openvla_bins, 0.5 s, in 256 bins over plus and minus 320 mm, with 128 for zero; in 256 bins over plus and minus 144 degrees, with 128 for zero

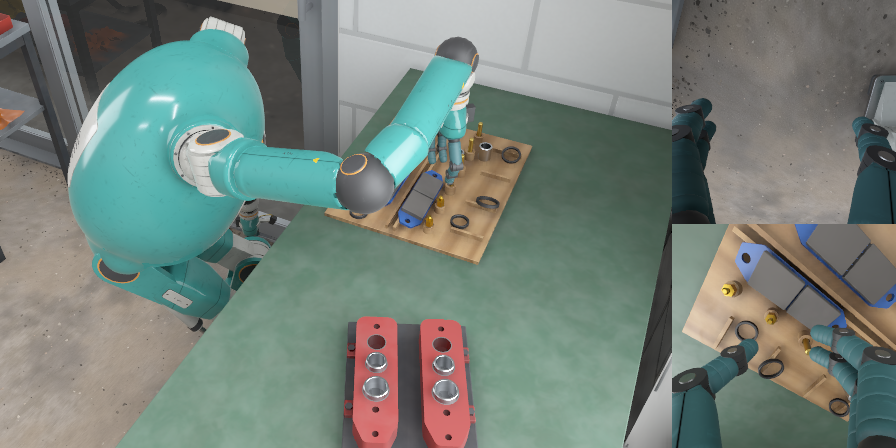R 208 -111 1378, 1 73 68, -23 -66 72, 49, tips 0 -33 146, 12 33 147, -12 32 147. L -265 78 2266, 0 73 68, 7 68 -73, 126, tips 0 75 145, 12 -74 147, -12 -74 147. Base. Camera 1812, 0 -73 -68

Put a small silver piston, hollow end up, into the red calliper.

146 102 165 128 109 111 99 128 128 128 128 128 128 128 128 128 128 128 128 128 128 128 255 128 128 128 128 128 128 128 128 128 128 128 128
